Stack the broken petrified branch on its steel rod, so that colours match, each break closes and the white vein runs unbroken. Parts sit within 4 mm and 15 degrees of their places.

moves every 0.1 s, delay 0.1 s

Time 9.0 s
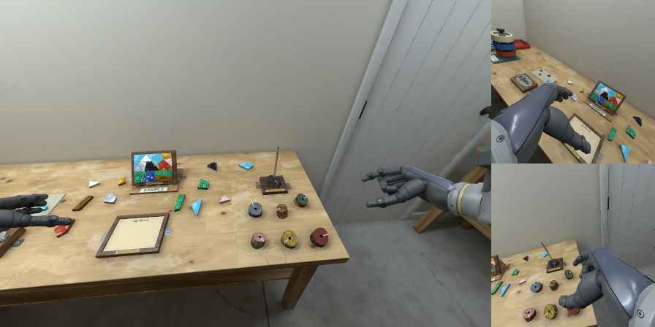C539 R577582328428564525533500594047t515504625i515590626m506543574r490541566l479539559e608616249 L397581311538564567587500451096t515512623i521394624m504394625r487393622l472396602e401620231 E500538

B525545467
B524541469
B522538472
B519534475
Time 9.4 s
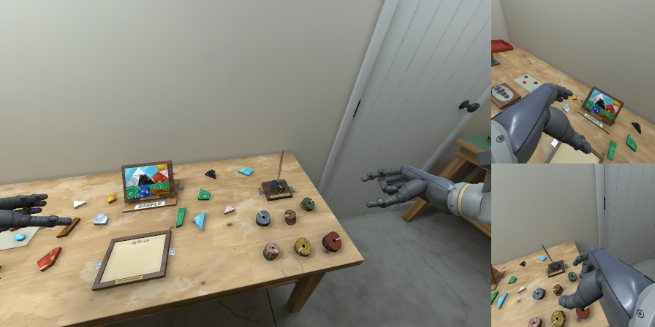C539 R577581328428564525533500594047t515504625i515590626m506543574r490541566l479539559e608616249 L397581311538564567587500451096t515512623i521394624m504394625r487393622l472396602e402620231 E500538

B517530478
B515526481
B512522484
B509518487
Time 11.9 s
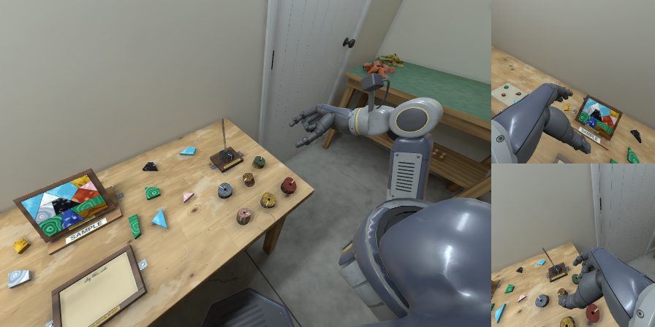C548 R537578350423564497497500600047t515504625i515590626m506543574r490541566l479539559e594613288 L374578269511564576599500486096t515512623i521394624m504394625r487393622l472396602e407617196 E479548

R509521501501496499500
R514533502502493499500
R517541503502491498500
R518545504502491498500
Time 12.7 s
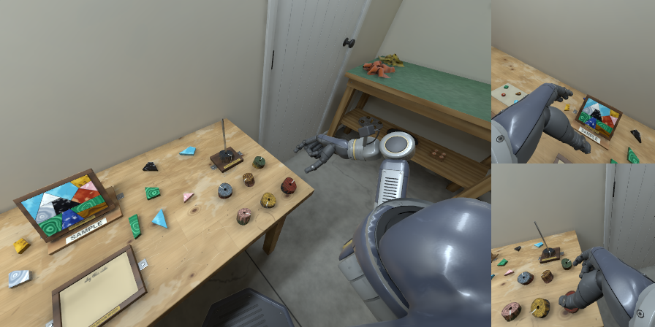C548 R550612353428567483473494596047t515504625i515590626m506543574r490541566l479539559e583625275 L374578269511564576599500486096t515512623i521394624m504394625r487393622l472396602e407617196 E479548

R515536502503493498500
R511527502502495499500
R507517501501496499500
R503508500
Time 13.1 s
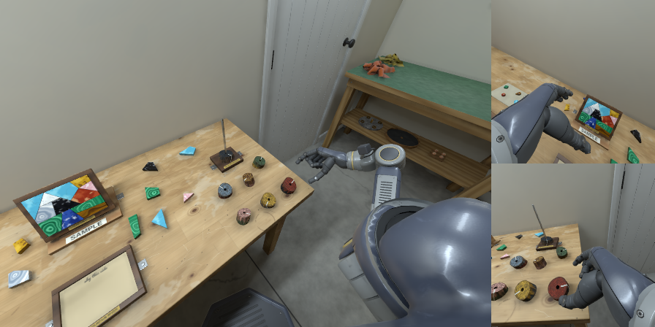C548 R555625354430569479464492593047t515504625i515590626m506543574r490541566l479539559e581626274 L374578269511564576599500486096t515512623i521394624m504394625r487393622l472396602e407617196 E479548

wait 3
R501499499
hold
R501499499
hold
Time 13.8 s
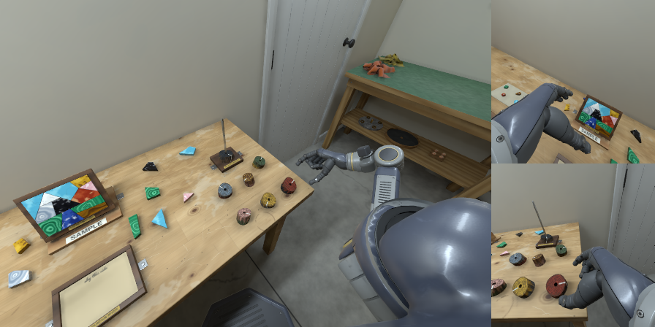C548 R555625354431569479464492593047t515504625i515590626m506543574r490541566l479539559e582626274 L374578269511564576599500486096t515512623i521394624m504394625r487393622l472396602e407617196 E479548

R501499499
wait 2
R495505498
R490511497
R486515495
R485517494
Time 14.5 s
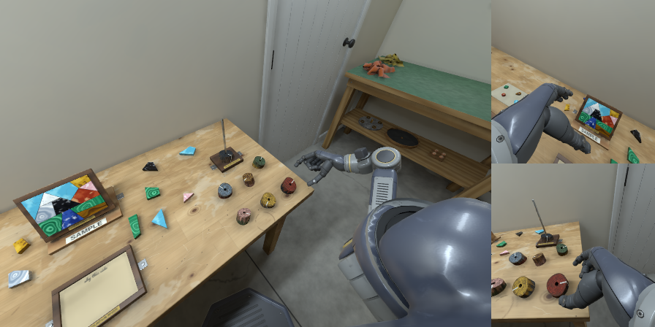C548 R552628353431569479464492593047t515504625i515590626m506543574r490541566l479539559e578628273 L374578269511564576599500486096t515512623i521394624m504394625r487393622l472396602e407617196 E479548

R486516495
R488514496
R490513496
R491512496t500502500i500498500
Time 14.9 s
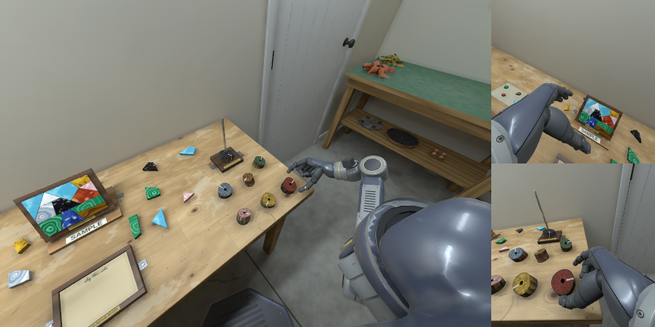C548 R547635351431569479464492593047t515504625i515590626m506543574r490541566l479539559e572631269 L374578269511564576599500486096t515512623i521394624m504394625r487393622l472396602e407617196 E479548

R492510497i500497500
R493508497t500502500
R496505498t500499500i499500500
Rt500506500i500494500m500500499r500500499l500501499
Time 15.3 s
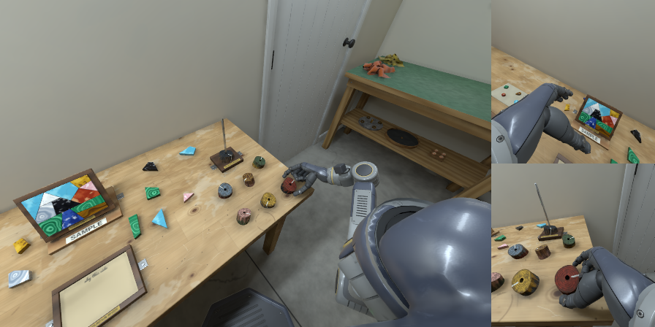C548 R543640350431569479464492593044t515506625i515587626m506543574r490541566l479539559e569632268 L374578269511564576599500486096t515512623i521394624m504394625r487393622l472396602e407617196 E479548

Rt500499500i500501500m501500500r500499500l500500501
Rt500506500i500494500m500500499r500500499l500500499
Rt500500499i500498499m500500501r500500501l500500501
Rt500502499
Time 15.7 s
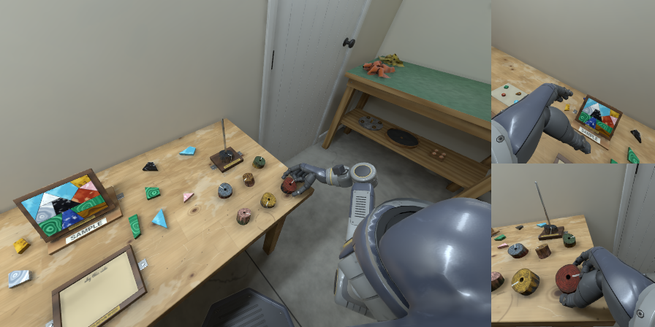C548 R543640350431569479464492593039t515509625i515583626m506543574r490540566l479539559e569632268 L374578269511564576599500486096t515512623i521394624m504394625r487393622l472396602e407617196 E479548

Rt500497500i500495500
hold
Rt500498500i500495500
Rt500504500m500500499r500500499
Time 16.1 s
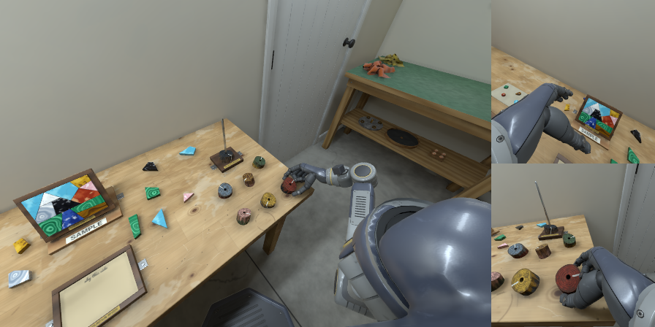C548 R543640350431569479464492593039t515507625i515579626m506543575r490540567l479539560e569632268 L374578269511564576599500486096t515512623i521394624m504394625r487393622l472396602e407617196 E479548

Rt500513500i501490499m500500497r500500497l500500498
Rt501520498i502484497l501500497
Rt501521497i502482496m500500497r500500497
Rt501522497i502479496m500500497r500500497l501501497
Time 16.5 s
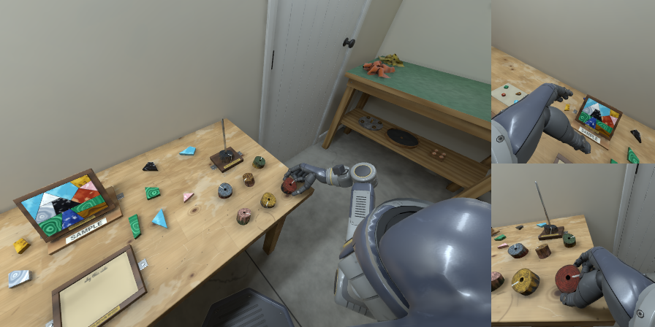C548 R543640350431569479464492593034t515511624i516576625m506543572r490540563l479539557e569632268 L374578269511564576599500486096t515512623i521394624m504394625r487393622l472396602e407617196 E479548

R500499499m500500497r500500497
Rm500500497r500500497l500500498
Rm500500497r500500497l500500498
hold
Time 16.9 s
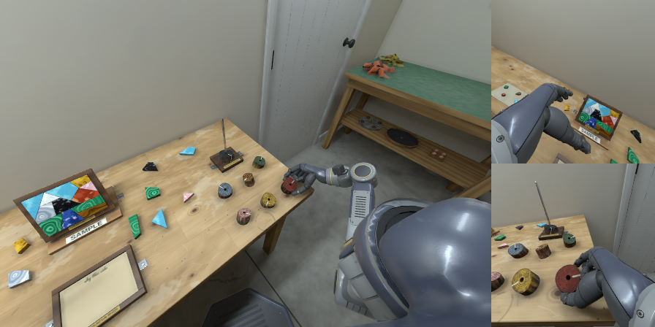C548 R543640350431569479464492593034t515511624i516576625m506544567r490540560l479540554e569632268 L374578269511564576599500486096t515512623i521394624m504394625r487393622l472396602e407617196 E479548

R501498499t502522497m500500497r500501497l500501498
R501490499
R501480499e509497502
R498472500500502500500t502521497m500501498r499501499l500501499e511496503
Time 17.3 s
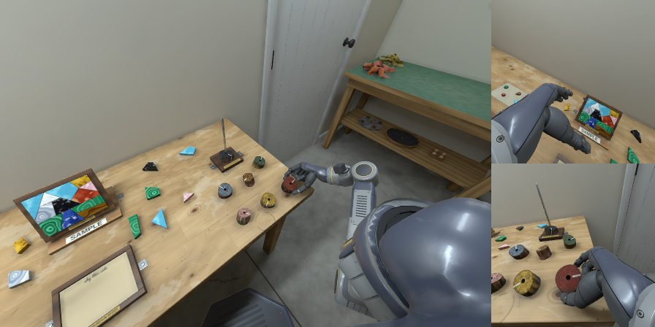C548 R543636350431569479464492593034t515511624i515576625m506544565r490541557l479541552e570632268 L374578269511564576599500486096t515512623i521394624m504394625r487393622l472396602e407617196 E479548

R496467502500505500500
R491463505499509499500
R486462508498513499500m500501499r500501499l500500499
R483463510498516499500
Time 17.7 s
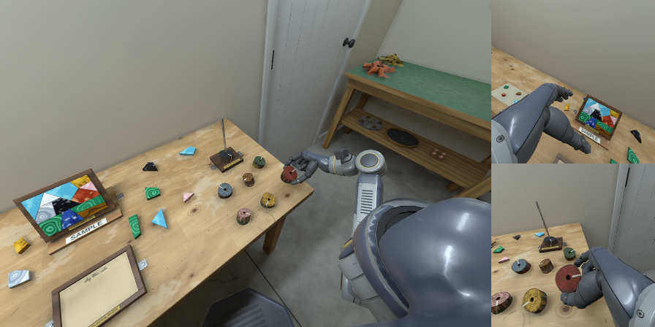C548 R539621353430570487476494597034t515511624i515576625m506545563r490542556l478542551e573630271 L374578269511564576599500486096t515512623i521394624m504394625r487393622l472396602e407617196 E479548

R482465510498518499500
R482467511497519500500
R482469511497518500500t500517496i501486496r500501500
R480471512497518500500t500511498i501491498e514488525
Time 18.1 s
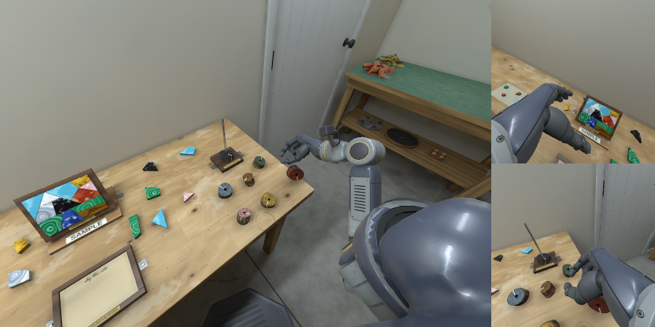C548 R531606358430571503503498600003t517533621i517555621m506545562r490543556l478542551e576628278 L374578269511564576599500486096t515512623i521394624m504394625r487393622l472396602e407617196 E479548

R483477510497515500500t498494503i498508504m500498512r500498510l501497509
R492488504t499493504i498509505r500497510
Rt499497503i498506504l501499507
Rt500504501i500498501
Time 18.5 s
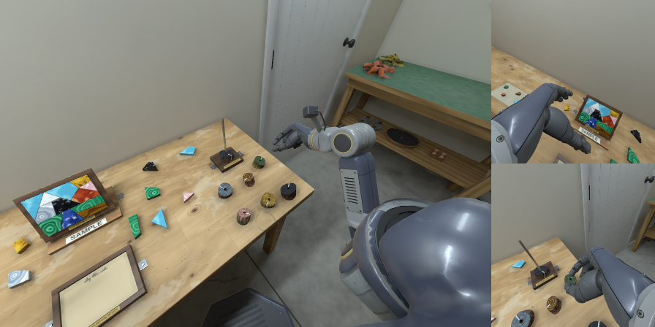C548 R527600361431572510516501599007t515530624i516561626m506543574r490540565l479539559e579624284 L374578269511564576599500486096t515512623i521394624m504394625r487393622l472396602e407617196 E479548

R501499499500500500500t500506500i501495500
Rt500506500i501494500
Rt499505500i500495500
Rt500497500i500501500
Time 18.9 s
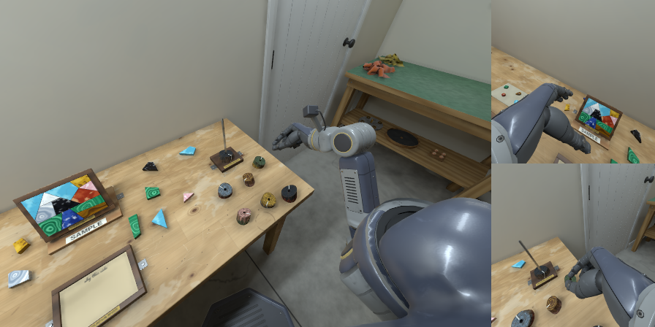C548 R526600361431572510516501599000t515537625i516554626m506543574r490540566l479539560e579624284 L374578269511564576599500486096t515512623i521394624m504394625r487393622l472396602e407617196 E479548

R501500497500500496500t500487500i499515499
R501499495499499492500t500479500i499523500
R501498493498499487500t500475500i499528500
R501498492497499483500t500477500i499524500
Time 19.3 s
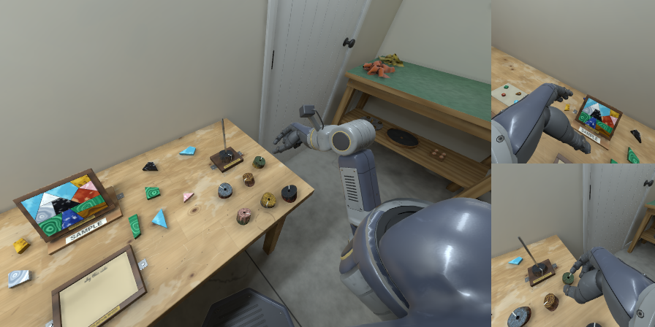C548 R527600360440579509515501599028t515517625i515577626m506543574r490540566l479539560e582621288 L374578269511564576599500486096t515512623i521394624m504394625r487393622l472396602e407617196 E479548

R500498491496498482500
R500498491497498482500
R501499491497498481500
R501500490497498481500e514470525
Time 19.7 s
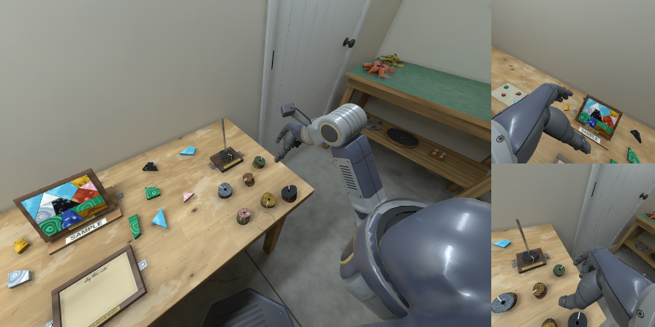C548 R528600356464593503513501599050t515503625i515591626m506543574r490540566l479539560e587611300 L374578269511564576599500486096t515512623i521394624m504394625r487393622l472396602e407617196 E479548

R500502491497498482500e519463522
R501505490497498482500e519459520
R501508490497498481500e515457520
R500510490497498481500e510456521
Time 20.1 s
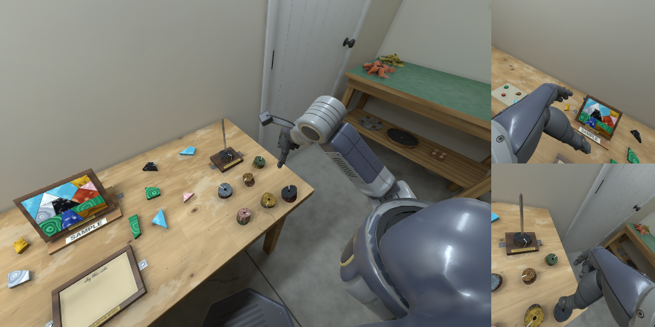C548 R529603352491600499510502599050t515502625i515591626m506543574r490540566l479539560e594594309 L374578269511564576599500486096t515512623i521394624m504394625r487393622l472396602e407617196 E479548

R500512491498498482500e504457520
R500515491498498482500e498457520
R500517491498499481500e492458522
R500519490498499481500e485461523
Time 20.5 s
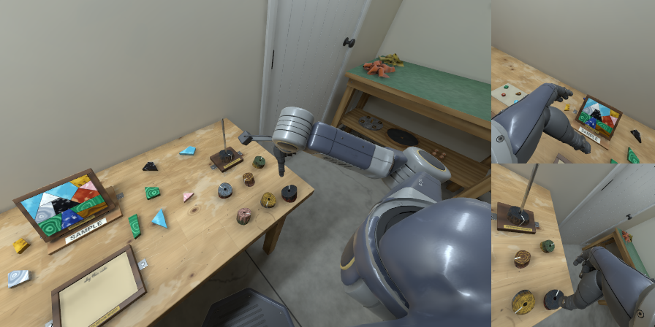C548 R530609348520598496509502600050t515502625i515591626m506543574r490540566l479539560e594575318 L374578269511564576599500486096t515512623i521394624m504394625r487393622l472396602e407617196 E479548

R500521490497498482500e479463522
R500521490498498482500e474467522
R501520491498498483500e470474521
R501518492498499485500e470483517
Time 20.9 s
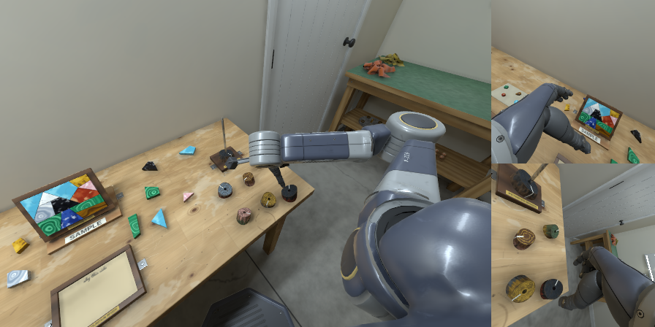C548 R531618344546589494507503600050t515502625i515591626m506543574r490540566l479539560e583561327 L374577269511564576599500486096t515512623i521394624m504394625r487393622l472396602e407616196 E479548

R501513494499499489500e475489512
R501509495499499492500e482494508
R501504497e491495504
R500500499500500499500
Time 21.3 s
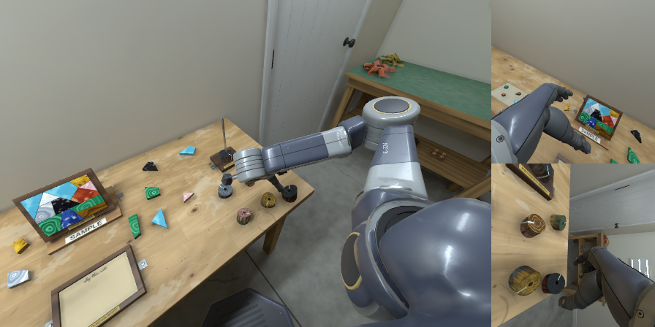C548 R532622342557582493507504600050t515502625i515591626m506543574r490540566l479539560e576557331 L374578269511564576599500486096t515512623i521394624m504394625r487393622l472396602e407617196 E479548

hold
R501500499
R501500499
hold
R500500499
R500501499
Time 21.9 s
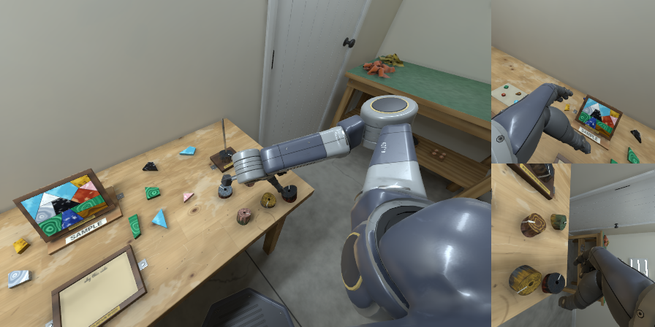C548 R532623342557582493507504600050t515502625i515591626m506543574r490540566l479539560e575558331 L374578269511564576599500486096t515512623i521394624m504394625r487393622l472396602e407617196 E479548

hold
hold
hold
R504505499e501493500
R508510498e500488499
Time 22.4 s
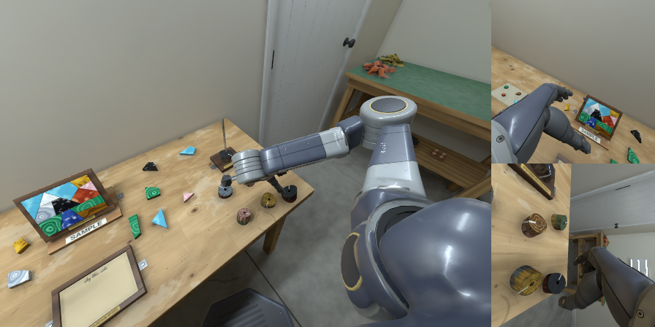C548 R532624342557582493506504600050t515502625i515591626m506543574r490540566l479539560e575557331 L374578269511564576599500486096t515512623i521394624m504394625r487393622l472396602e407617196 E479548

R510514498e499489499
R510516498e498489500
R509516499
R509516499
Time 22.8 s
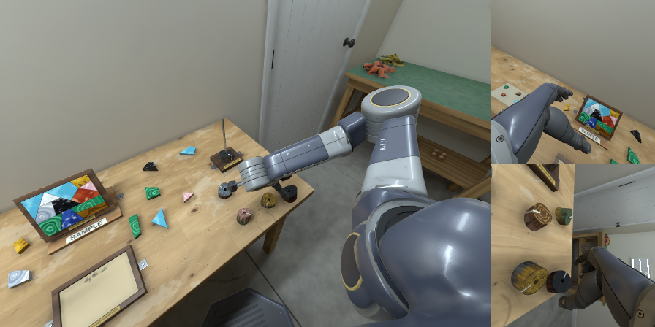C548 R536631342557582493506503600050t515502625i515591626m506543574r490540566l479539560e575553331 L374578269511564576599500486096t515512623i521394624m504394625r487393622l472396602e408617196 E479548

R509517498
R509516498
R508515499
R507512499
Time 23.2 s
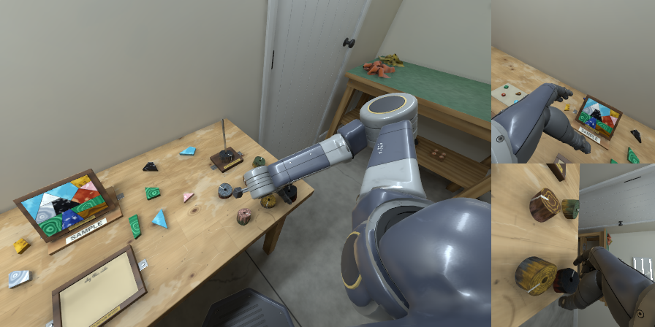C548 R540638341557582493507504600050t515502625i515591626m506543574r490540566l479539560e577557330 L374578269511564576599500486096t515512623i521394624m504394625r487393622l472396602e408617196 E479548

R504507499
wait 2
Rt500503500i500497500
Ri500496500
Rt500504500i500496500
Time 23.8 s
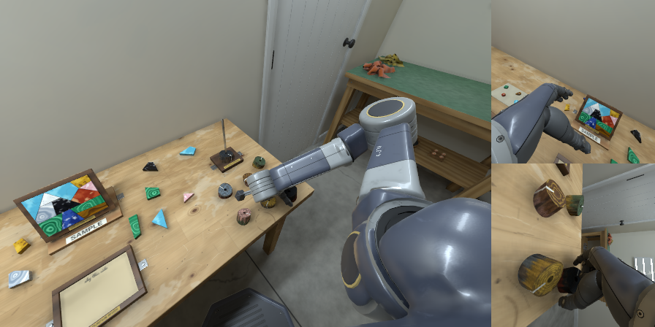C548 R541640341557582493507504600046t515505625i515588626m506543574r490540566l479539560e577559330 L374578269511564576599500486096t515512623i521394624m504394625r487393622l472396602e408617196 E479548

Rt500503500i500496500
Rt500503500i500496500
Rt500503500i500496500
Rt500503500i500496500
Rt500503500i500496500
Rt500503500i500495500
Rt500503500i500495500
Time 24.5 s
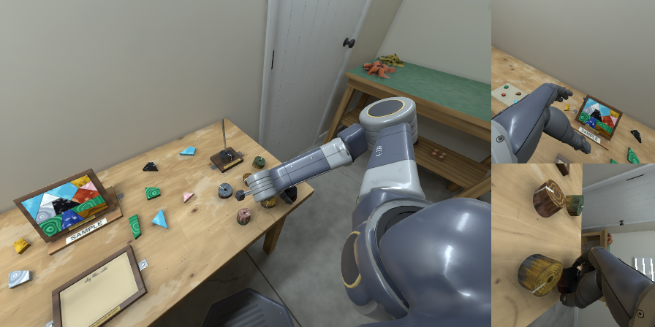C548 R541640341557582493507504600036t515510625i515580626m506543574r490540566l479539560e577559330 L374578269511564576599500486096t515512623i521394624m504394625r487393622l472396602e408617196 E479548

Rt500503500i500495500
Rt500504500i500494500
hold
Rt501511499i502489498m500500497r500500498l500500498
Rt501519497i502482496r500500497
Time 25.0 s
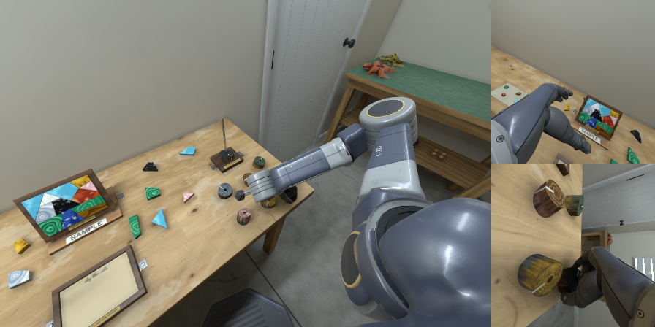C548 R541640341557582493507504600033t515512625i515576626m506543573r490540565l479539559e577559330 L374578269511564576599500486096t515512623i521394624m504394625r487393622l472396602e408617196 E479548

Rt501521497i502481496m500500497r500500497l501500497
Rt501522496i502479495m500500497r500500497
Rm500500497r500500497l501501497
Rm500500497r500500497
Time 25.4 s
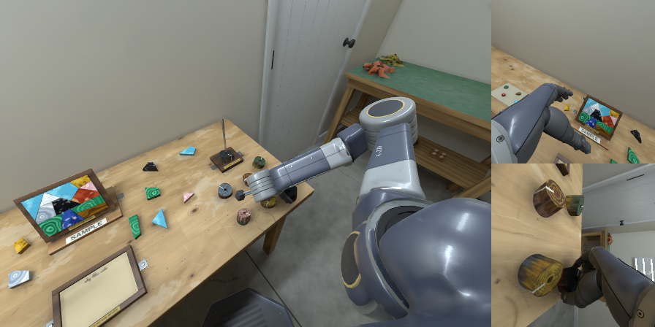C548 R541640341557582493507504600031t515513624i515575625m506543569r490540562l479539556e577559330 L374578269511564576599500486096t515512623i521394624m504394625r487393622l472396602e408617196 E479548

Rm500500497r500500497l500500498
Rm500500497r500501497l500500498
hold
Rm500500497r500501498l500501498
hold
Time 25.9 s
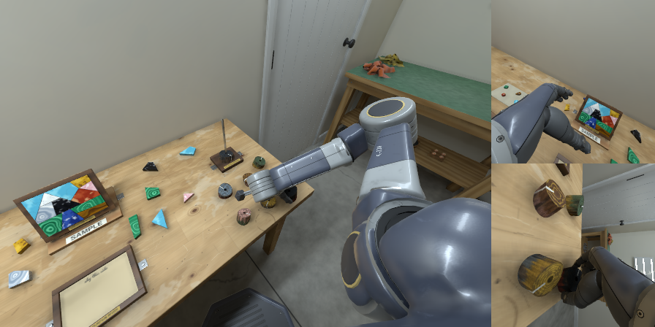C548 R541640341557582493507504600031t515513624i515575625m506544564r490541557l479540552e577559330 L374578269511564576599500486096t515512623i521394624m504394625r487393622l472396602e408617196 E479548

R501498500
Rm500501499r499501499l500501499
hold
hold
R500488499500500501500m500501500r500502499e503490498
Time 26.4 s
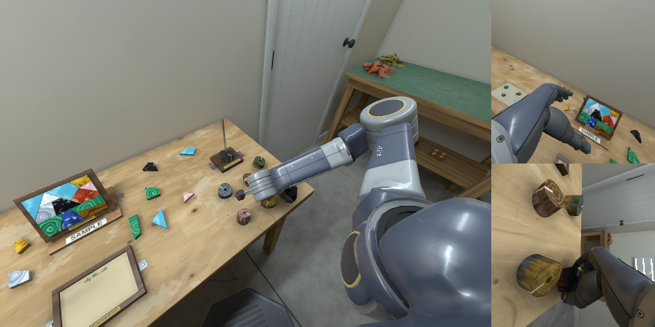C548 R541640341557582493507504600032t515513624i515575625m506544563r490542556l478542551e577558330 L374578269511564576599500486096t515512623i521394624m504394625r487393622l472396602e408617196 E479548

R500477500500500503500e508480495
R500473503500501509500
R500476505501503515500
R501483506502503517500
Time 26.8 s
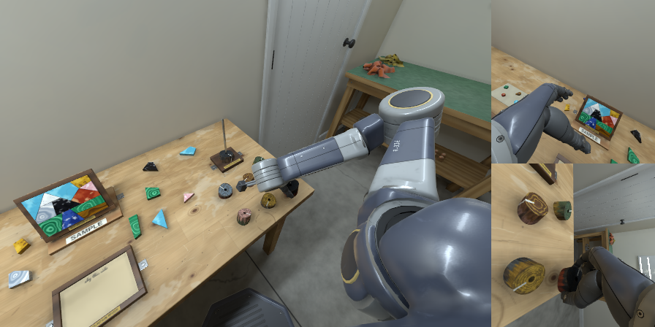C548 R540630343546589493508504600032t515513624i515575625m506545563r490543556l478542551e586551325 L374578269511564576599500486096t515512623i521394624m504394625r487393622l472396602e408617196 E479548

R501490507502503518500
R500495507502503519500
R500498507502503519500
R500498507503503518500e528507472
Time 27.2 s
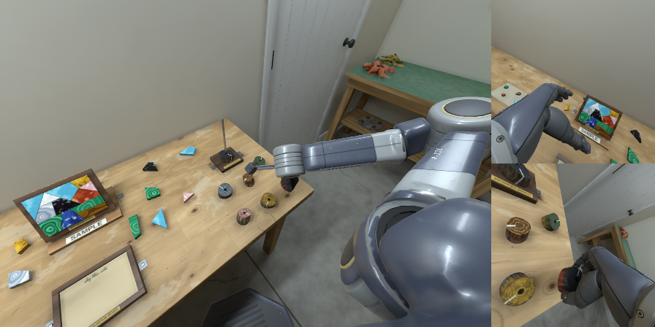C548 R539628346519598494511504599032t515513624i515575625m506545563r490543556l478542551e600552313 L374578269511564576599500486096t515512623i521394624m504394625r487393622l472396602e407617196 E479548

R500499506503503518500e526509471
R500499506503503518500e524513470
R501499506503503518500e523515468
R501499506503503519500e521517466
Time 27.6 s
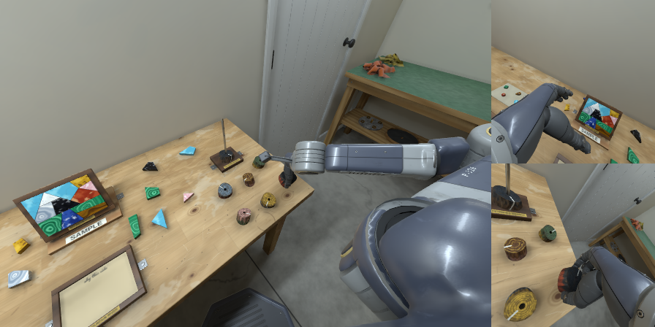C548 R538627350492600497515504599032t515513624i515575625m506545563r490543556l478542551e611557300 L374578269511564576599500486096t515512623i521394624m504394625r487393622l472396602e407617196 E479548

R500499506504503519500e517518468
R500500506504503518500
R500500506504503518500
R500500506504502518500
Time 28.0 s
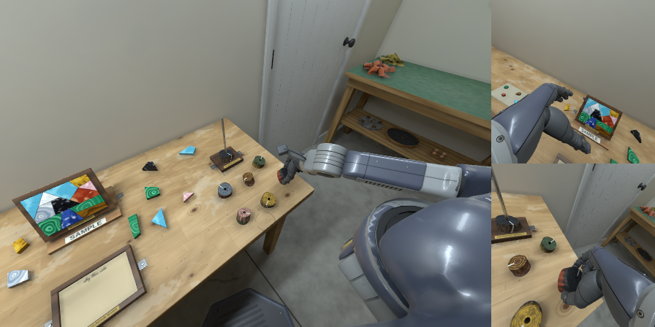C548 R537627353465594504518503598032t515513624i515575625m506545563r490543556l478542551e617565286 L374577269511564576599500486096t515512623i521394624m504394625r487393622l472396602e406616196 E479548

R500501506504502518500
R500501506504503518500
R500500505504503518500
R500501505505503518500e499520476
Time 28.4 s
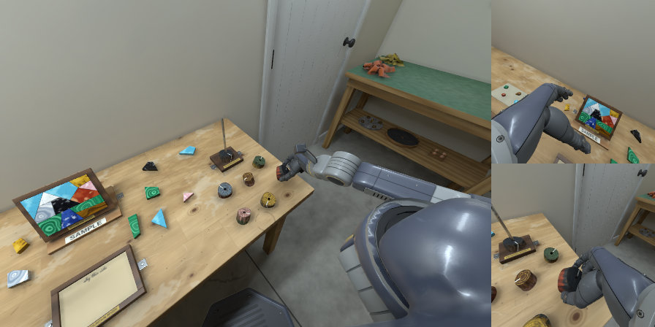C548 R535627356441580510521503598032t515513624i515575625m506545563r490543556l478542551e619575274 L374577269511564576599500486096t515512623i521394624m504394625r487393622l472396602e406616196 E479548

R499501506505503518500
R499501506505503518500
R499502505505503517500
R499503505505503516500
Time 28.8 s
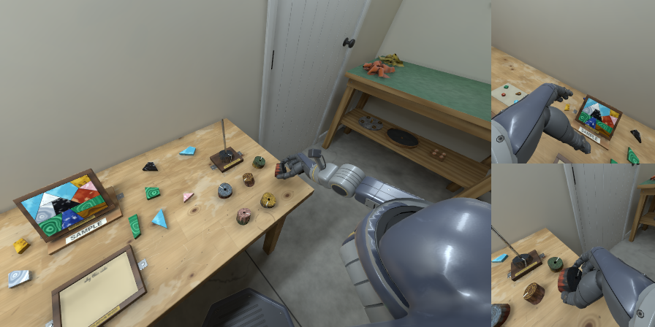C548 R534628359423561519525502597032t515513624i515575625m506545563r490543556l478542551e618584266 L374578269511564576599500486096t515512623i521394624m504394625r487393622l472396602e407617196 E479548

R499504505505503515500
R499507503504502512500
R500510502502501507500
R500512500501500504500
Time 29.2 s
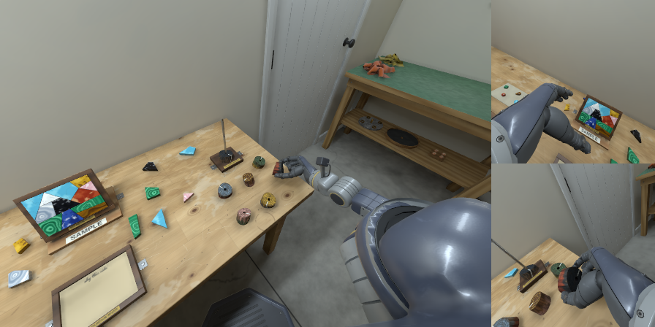C548 R533631362414546524528501596032t515513624i515575625m506545563r490543556l478542551e616590264 L374578269511564576599500486096t515512623i521394624m504394625r487393622l472396602e407617196 E479548

R500512499
R500511499
R500510499
R500506499
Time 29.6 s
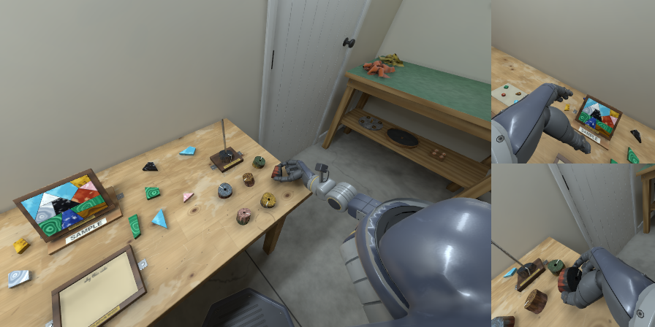C548 R533636362413544524527502596032t515513624i515575625m506545563r490543556l478542551e615592265 L374578269511564576599500486096t515512623i521394624m504394625r487393622l472396602e407617196 E479548

hold
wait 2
Rt502516498i502484497
Rt501506500i501494500
Rt500499500i500501500
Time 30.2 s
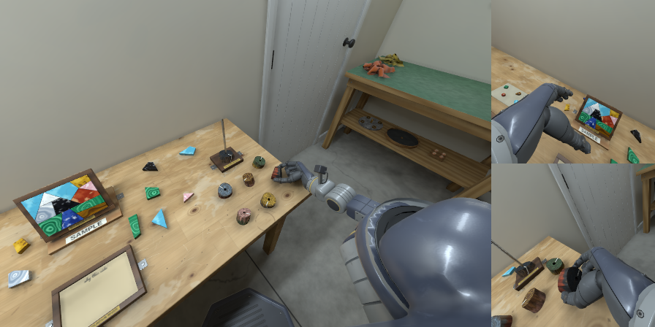C548 R533637362414544524527502596032t515513624i515575625m506545563r490543556l478542551e615592265 L374578269511564576599500486096t515512623i521394624m504394625r487393622l472396602e407617196 E479548

Rt500498500i500502500
Rt500497500i500503500
Rt500496500i500504500
Rt500493500i500509500m500499505r500498504l500498504
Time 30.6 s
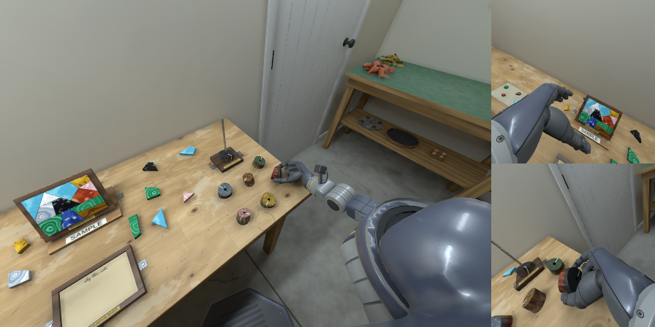C548 R533637362414544524527501596037t514510624i515578626m506545563r490543556l478542551e615592265 L374578269511564576599500486096t515512623i521394624m504394625r487393622l472396602e407617196 E479548

Rt501494500m500500506r500499503l500499503
Rt500499500m500500506r500498506l501498506
Rt500502500m500500506r500499504l501499504
R502499499t500499500i500503500m500499505r500500504l501499504
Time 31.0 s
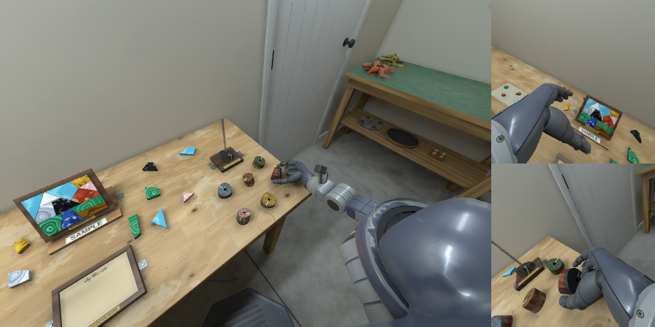C548 R533637362414544524527502596046t515505624i515587626m506545569r490541561l478539556e615592265 L374578269511564576599500486096t515512623i521394624m504394625r487393622l472396602e407617196 E479548

R508496497r500500502
R514492495t500498500r500500502l500500502
R518487494m500500501
R518483494r500500502
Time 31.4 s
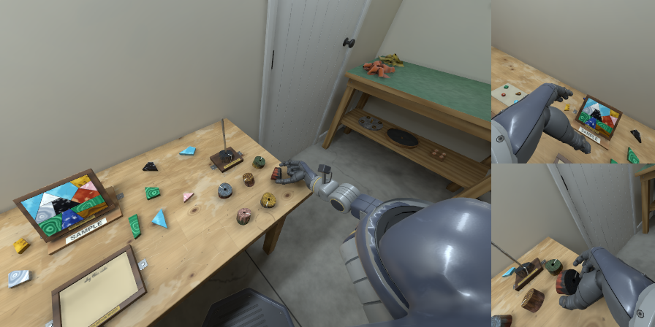C548 R537634361414544524527502596048t515504624i515589626m506544574r490541564l479539559e618583265 L374578269511564576599500486096t515512623i521394624m504394625r487393622l472396602e407617196 E479548

R517478495r500499501
R514474495r500499501
R510477496
R506483497
